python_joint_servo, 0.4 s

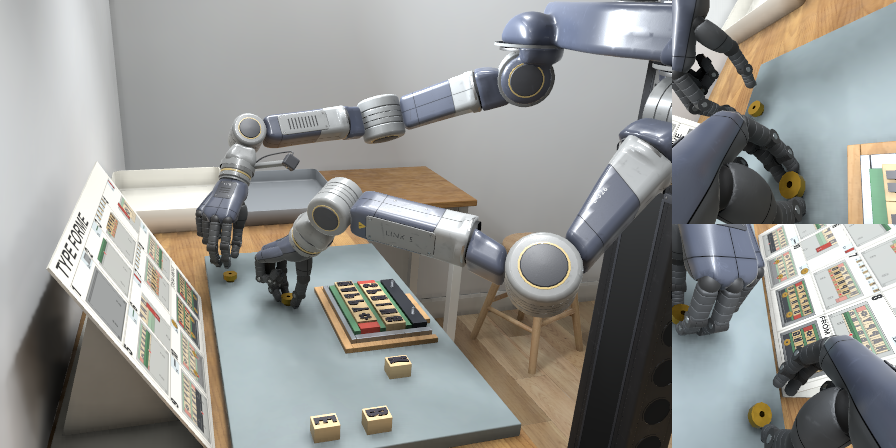R joints 28 71 -72 39 99 -62 -61, 669 -182 71, 4 6 -100, 51 86 7, 36, tips 15 22 124, 24 72 125, 6 73 126, -10 40 66, -22 39 60. L joints 6 53 -56 60 57 -56 -24, 582 -70 37, 4 -6 -100, -49 87 -7, 20, tips 15 -25 125, 24 -61 125, 7 -59 126, -10 -40 66, -22 -39 60. Torso joints 586. Base. Camera 756 858 518, -25 -90 -35, -97 26 3
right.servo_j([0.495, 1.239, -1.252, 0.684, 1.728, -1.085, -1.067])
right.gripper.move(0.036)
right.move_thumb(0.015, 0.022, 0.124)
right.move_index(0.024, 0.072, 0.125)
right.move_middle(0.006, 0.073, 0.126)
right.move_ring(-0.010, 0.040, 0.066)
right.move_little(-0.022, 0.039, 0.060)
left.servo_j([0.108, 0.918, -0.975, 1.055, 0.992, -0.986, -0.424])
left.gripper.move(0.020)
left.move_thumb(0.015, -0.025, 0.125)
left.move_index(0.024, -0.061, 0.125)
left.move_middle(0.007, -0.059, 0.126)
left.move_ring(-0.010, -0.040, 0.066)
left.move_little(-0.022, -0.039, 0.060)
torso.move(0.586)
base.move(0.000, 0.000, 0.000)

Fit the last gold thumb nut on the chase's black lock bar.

right.move_middle(0.006, 0.073, 0.125)
right.move_little(-0.021, 0.039, 0.060)
left.servo_j([0.114, 0.926, -0.972, 1.077, 0.988, -1.006, -0.409])
left.gripper.move(0.002)
left.move_thumb(0.017, -0.042, 0.121)
left.move_index(0.023, -0.052, 0.124)
left.move_middle(0.006, -0.056, 0.123)
left.move_ring(-0.010, -0.040, 0.063)
left.move_little(-0.020, -0.040, 0.056)
